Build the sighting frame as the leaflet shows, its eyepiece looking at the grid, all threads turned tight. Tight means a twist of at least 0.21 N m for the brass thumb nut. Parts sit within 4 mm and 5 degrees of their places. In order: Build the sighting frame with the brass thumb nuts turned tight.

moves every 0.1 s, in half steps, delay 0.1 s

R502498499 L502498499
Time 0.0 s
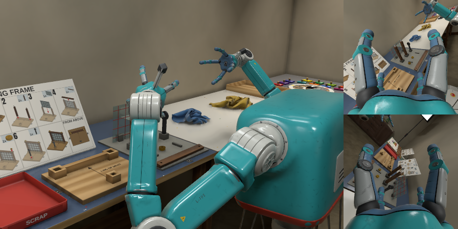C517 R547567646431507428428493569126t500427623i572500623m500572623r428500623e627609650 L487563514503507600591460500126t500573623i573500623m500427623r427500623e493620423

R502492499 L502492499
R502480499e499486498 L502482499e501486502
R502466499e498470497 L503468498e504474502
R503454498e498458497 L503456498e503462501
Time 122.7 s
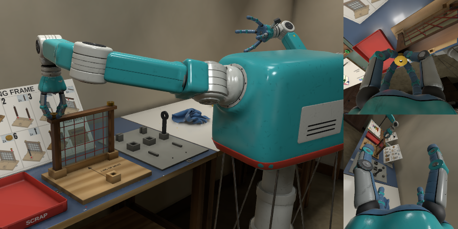C517 R583535673411507455454494589126t500427623i572500623m500572623r428500623e658577648 L408589539500600501562500579021t500518622i517500623m500483623r483500623e451538480

L501496497500612500500e499496503
L502496499500612500500
L502496499500612500500
L502496499501612502500
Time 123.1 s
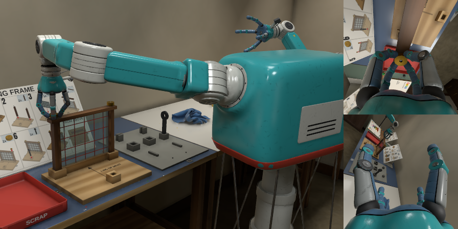C517 R583535673411507455455494589126t500427623i572500623m500572623r428500623e658577648 L408589539500600501600500507021t500518622i517500623m500483622r483500623e451537480

L502496499501612502500
L501496497498604501500
L499496498498566501500
L500496500500524500500
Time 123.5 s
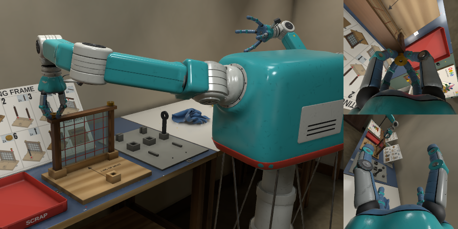C517 R583535673411507455454494589126t500427623i572500623m500572623r428500623e658577648 L408589539499600500576501435021t500518622i517500623m500483622r483500623e451538480

L502496499
hold
Lt500493497i490501496m499510496r510501496
L501496497500496500500t500498499i497500499m500503499r504500499
L501496497500488500500t500501500i501500500m500499500r499500500
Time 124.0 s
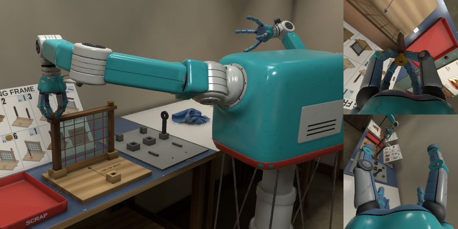C517 R583535673411507455454494589126t500427623i572500623m500572623r428500623e658577648 L408589539500600501573501432021t500518622i517500623m500483623r483500623e451538480

L502498499500472500500t500502500i502500500m500498500r498500500
L502498499500452500500t500503500i503500500m500497500r497500500
L502496499500422500500
L501496497500396500500t500501500
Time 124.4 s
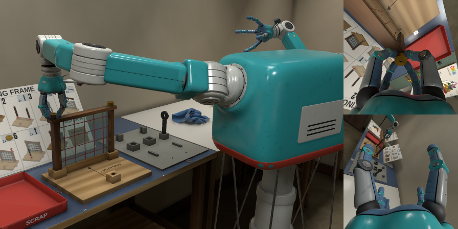C517 R583535673411507455454494589126t500427623i572500623m500572623r428500623e658577648 L408589539500600500586501449026t500520623i520500623m500481623r480500623e451538480

L501498497500384500500
L501498497500382500500e502494499
L502498499500380500500t500501500i501500500m500499500r499500500
L502496499501380502500
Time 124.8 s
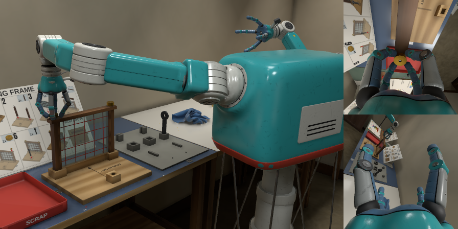C517 R583535673411507455454494589126t500427623i572500623m500572623r428500623e658577648 L408589539500600500596500528029t500521623i521500623m500479623r479500623e451538480

L502496499501382502500i501500500m500499500
L501496497502382499500m500499500r499500500
L502498499502382499500
L500498500500380500500
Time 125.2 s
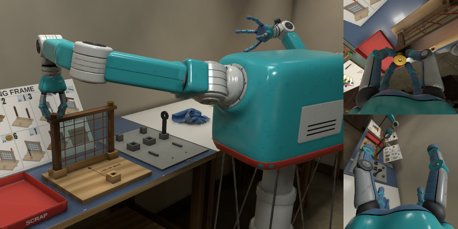C517 R583535673411507455454494589126t500427623i572500623m500572623r428500623e658577648 L408589539500600500539500592031t500522623i522500623m500478623r478500623e451537480

L500498500500382500500
L501496497500382500500e502494499
L501496497500382500500
L502496499500382500500
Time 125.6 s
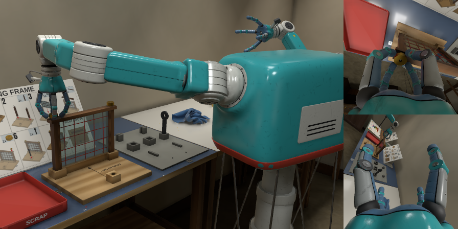C517 R583535673411507455454494589126t500427623i572500623m500572623r428500623e658577648 L408589539500600500453500588031t500522623i522500623m500478623r477500623e451537480

L502498499500382500500
L502498499500380500500
L501498497500380500500
L501498497500382500500
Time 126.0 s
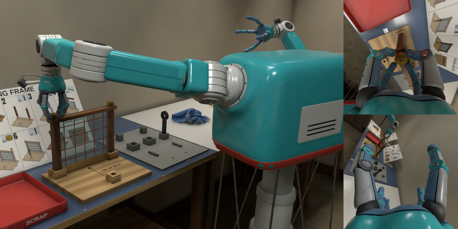C517 R583535673411507455454494589126t500427623i572500623m500572623r428500623e658577648 L408589539500600500400500508031t500522623i522500623m500478623r477500623e451537480

L499498498500382500500e501494502
L500498500500382500500
L502496499500382500500
L501498497500382500500
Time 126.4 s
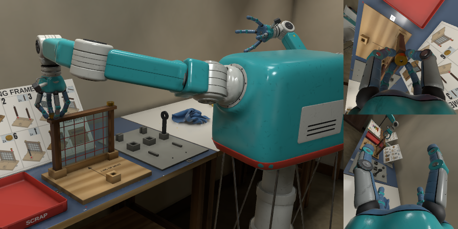C517 R583535673411507455455494589126t500427623i572500623m500572623r428500623e658577648 L408589539500600500423500436031t500522623i522500623m500478623r477500623e451536480

L501498497500382500500
L501498497500386500500
L502496499500414500500
L502496499500446500500
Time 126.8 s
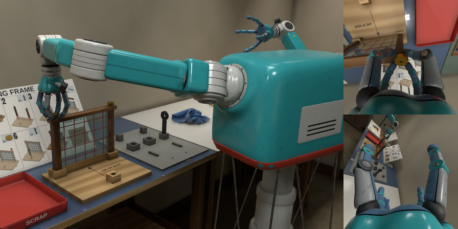C517 R583535673411507455454494589126t500427623i572500623m500572623r428500623e658577648 L408589539500600500500500400031t500522623i522500623m500478623r477500623e451536480

L502498499500474500500
L499498498500492500500
hold
hold
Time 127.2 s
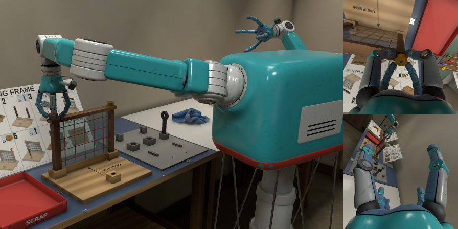C517 R583535673411507455455494589126t500427623i572500623m500572623r428500623e658577648 L408589539500600500525500403031t500522623i522500623m500478623r477500623e451536480

hold
Lt500496500i495500500m500505500r506500500
hold
L500498500501502502500t500496501i495500500m500505500r506500500
L500498500501508502500t500496501i494500500m500506500r506500500
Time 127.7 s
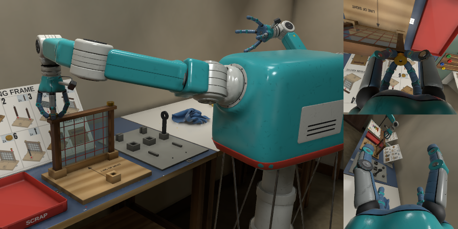C517 R583535673411507455455494589126t500427623i572500623m500572623r428500623e658577648 L408589539499600500524500403025t500519623i519500623m500481623r481500624e451536480

L501498497500530500500t500498499i495500498m500504498r505500498
L501498497500556500500t500493496i488500494m500512494r513500494
L501498497500582500500t500488493i481500490m500518490r520500489
L500498500500602500500t500487493i480500489m500519489r521500488
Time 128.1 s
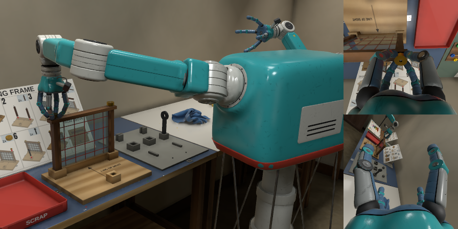C517 R583535673411507455454494589126t500427623i572500623m500572623r428500623e658577648 L408589539499600501494501400021t500518623i517500623m500483623r483500624e451536480

L500496500500610500500e501496502
L502496499498612501500
L502496499498612501500r520500489
L502496499500612500500
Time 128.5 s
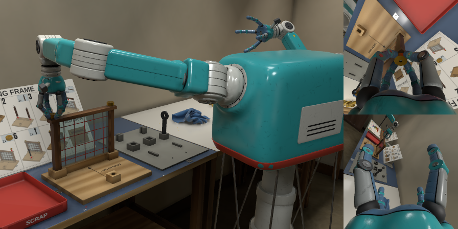C517 R583535673411507455454494589126t500427623i572500623m500572623r428500623e658577648 L408589539499600500417499444020t500517623i517500623m500483623r483500623e451536481

L501496497500612500500
L501496497500612500500
L502496499500612500500
L502496499500612500500
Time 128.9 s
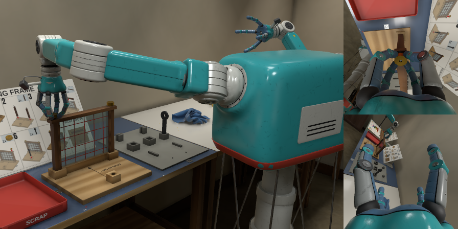C517 R583535673411507455454494589126t500427623i572500623m500572623r428500623e658577648 L408589539500600500403500524020t500517622i517500623m500483623r483500623e451537480

L502496499501614502500
L502496499501614502500
L501496497500612500500
L501496497498612501500e499496503
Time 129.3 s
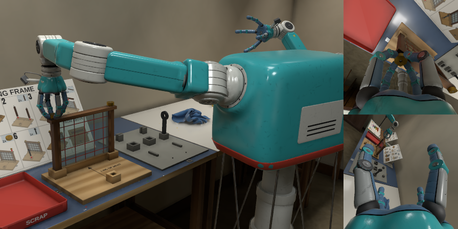C517 R583535673411507455454494589126t500427623i572500623m500572623r428500623e658577648 L408589539499600501444499583020t500517623i517500623m500483623r483500623e451537480

L502496499498612501500
L502496499500612500500
L501496497500612500500
L501496497500612500500
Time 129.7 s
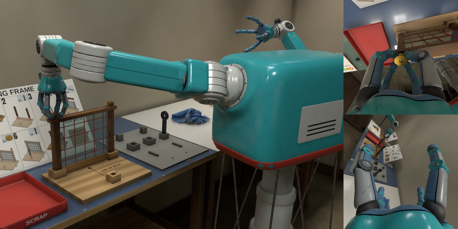C517 R583535673411507455455494589126t500427623i572500623m500572623r428500623e658577648 L408589539499600500525500597020t500517623i517500623m500483623r483500623e451537480

L502496499500612500500
L500496500500612500500
L500496500500612500500
L501496497498612501500
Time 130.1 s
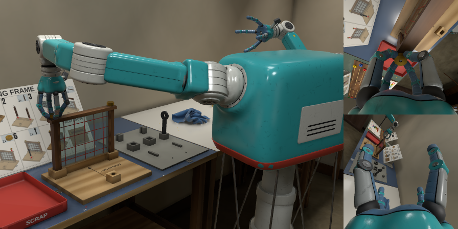C517 R583535673411507455454494589126t500427623i572500623m500572623r428500623e658577648 L408589539499600501588500547020t500517623i517500623m500483623r483500623e451538480

L501496497498612501500e502496499
L502496499500612500500
L502496499500612500500
L502496499500604500500
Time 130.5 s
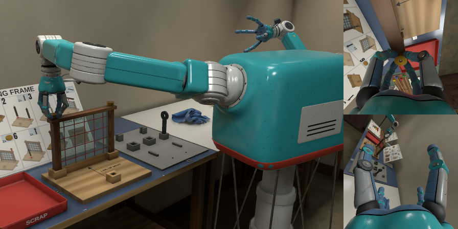C517 R583535673411507455454494589126t500427623i572500623m500572623r428500623e658577648 L408589539499600501594501466020t500517622i517500623m500483623r483500623e451538480

L502496499500566500500
L501496497500524500500m500518491
hold
hold
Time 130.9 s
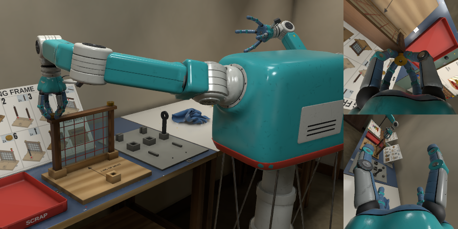C517 R583535673411507455454494589126t500427623i572500623m500572623r428500623e658577648 L408589539499600501573501432020t500517622i517500623m500483623r483500623e451538480

L502496499500496500500t500491495i485500492m500514493r515500492
L502496499500488500500t500497499i495500498m500505498r505500498
L502496499500472500500t500501500i501500500m500499500r499500500
L501496497500452500500t500502500i502500500m500498500r498500500
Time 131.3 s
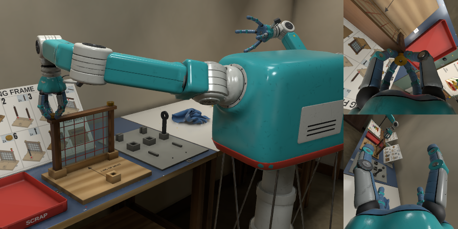C517 R583535673411507455454494589126t500427623i572500623m500572623r428500623e658577648 L408589539499600501578501437022t500518623i518500623m500482623r482500624e451538480

L501496497500422500500t500503500i503500500m500497500r497500500
L502498499500394500500t500503500i503500500
L502498499500384500500m500498500r498500500
L502498499500382500500i502500500r497500500
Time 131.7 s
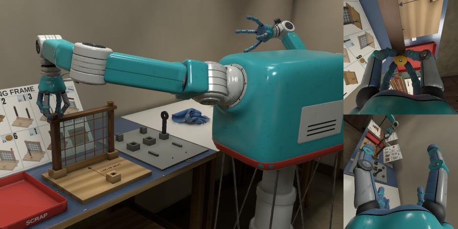C517 R583535673411507455455494589126t500427623i572500623m500572623r428500623e658577648 L408589539499600500600501496029t500521623i521500624m500479623r479500624e451538480

L502496499500380500500
L502496499501382502500m500499500e502492499
L501498497501382502500
L501498497500382500500t500501500r500500499
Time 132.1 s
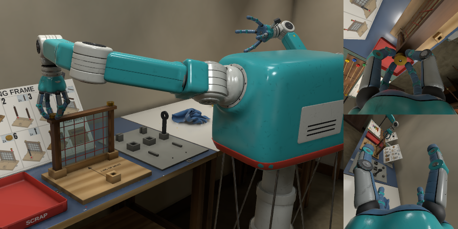C517 R583535673411507455455494589126t500427623i572500623m500572623r428500623e658577648 L408589539499600500567501575030t500522623i523500624m500478623r477500624e451537480

L501498497502380499500
L500498500503380501500
L502498499501382502500
L502496499500382500500
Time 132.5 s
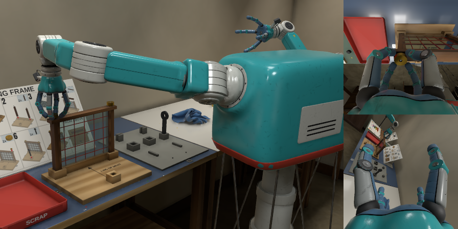C517 R583535673411507455455494589126t500427623i572500623m500572623r428500623e658577648 L408589539499600500483499599032t500523623i523500624m500478623r477500623e451537480

L501496497500382500500
L500498500500382500500
L502498499500382500500e501492502
L502498499500382500500
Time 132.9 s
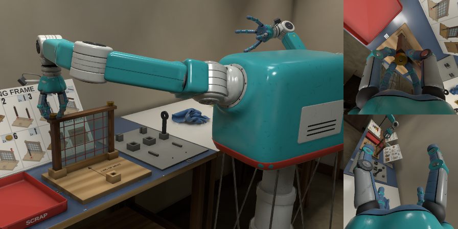C517 R583535673411507455455494589126t500427623i572500623m500572623r428500623e658577648 L408589539500600500408500540032t500523623i523500624m500478623r477500623e451537481

L501496497501382502500
L499498498501380502500
L499496498501380502500
L502496499502382499500
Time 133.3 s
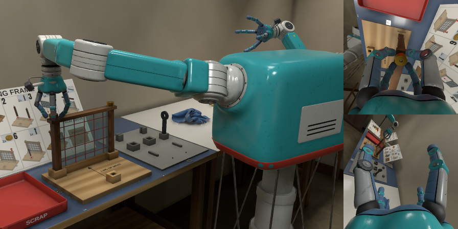C517 R583535673411507455454494589126t500427623i572500623m500572623r428500623e658577648 L408589539499600500407499464032t500523623i523500624m500478623r477500623e451536480

L502496499502382499500
L501498497500382500500
L501498497500382500500
L502498499500386500500
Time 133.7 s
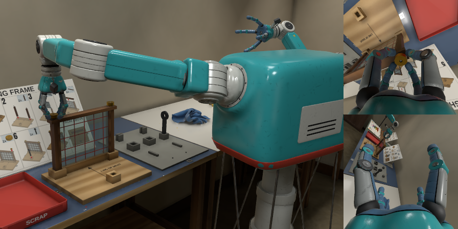C517 R583535673411507455454494589126t500427623i572500623m500572623r428500623e658577648 L408589539499600500469500405032t500523623i523500624m500478623r477500623e451536480

L500498500500414500500
L500498500500446500500
L502496499501474502500
hold
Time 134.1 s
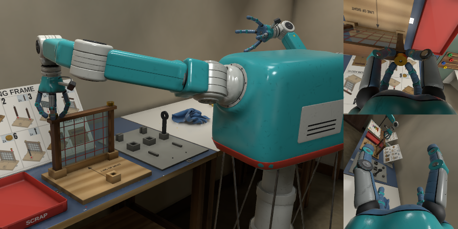C517 R583535673411507455454494589126t500427623i572500623m500572623r428500623e658577648 L408589539499600500524500403032t500523623i523500624m500478623r477500623e451536481

L501496497
hold
Lt500496500i495500499m500505499r503500500
Li494500499m500505499r504500500
Lt500495500i494500500m500505500
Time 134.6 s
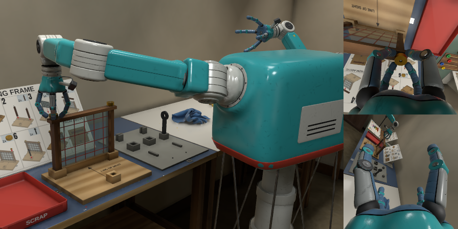C517 R583535673411507455454494589126t500427623i572500623m500572623r428500623e658577648 L408589539499600500525500403028t500521623i521500623m500479623r478500623e451536480

L501498497500502500500t500495500i495500500m500504500r504500500
L501498497500506500500t500501500i501500500m500499500r504500500
L500498500500528500500t500497499i495500498m500505498r504500499
L500498500499556498500t500492496i487500494m500513494r511500495e500496504
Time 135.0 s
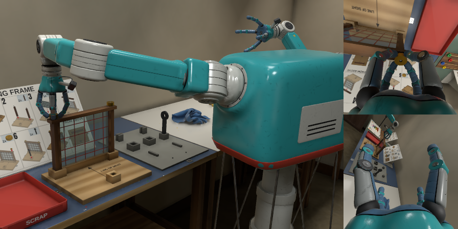C517 R583535673411507455455494589126t500427623i572500623m500572623r428500623e658577648 L408589539499600500520500402025t500519623i519500624m500481623r481500623e451536480

L502498499499584498500t500489495i484500492m500515493r513500493
L502498499500604500500
L501498497500610500500m500514493r513500493
L501496497500612500500r513500494
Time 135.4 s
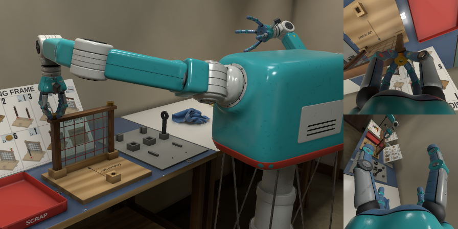C517 R583535673411507455454494589126t500427623i572500623m500572623r428500623e658577648 L408589539499600500456500410021t500517623i517500623m500483623r482500622e451536481

L502496499500612500500
L502496499500612500500
L502496499500612500500
L502498499500612500500
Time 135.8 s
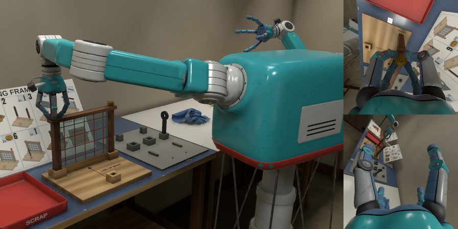C517 R583535673411507455454494589126t500427623i572500623m500572623r428500623e658577648 L408589539500600500404500472021t500517623i517500623m500483623r482500622e451536480

L500498500500612500500
L502496499500612500500
L502496499500614500500e502494499
L501498497500612500500
